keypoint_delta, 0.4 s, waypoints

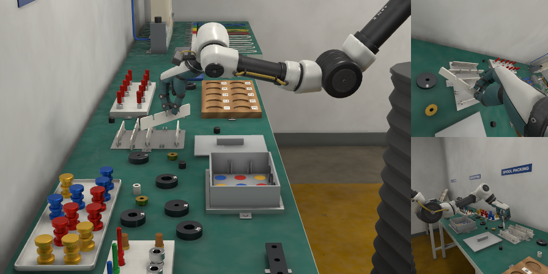R -87 449 1419, -7 100 5, -77 -8 64, 0, tips 15 40 124, 24 54 125, 6 53 126, -10 42 56, -22 42 51. Base. Camera 551, 0 35 94, 100 0 0

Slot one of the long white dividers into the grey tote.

R506493477506500497507499510t501512496i499495498m499493497r500500501l500500500
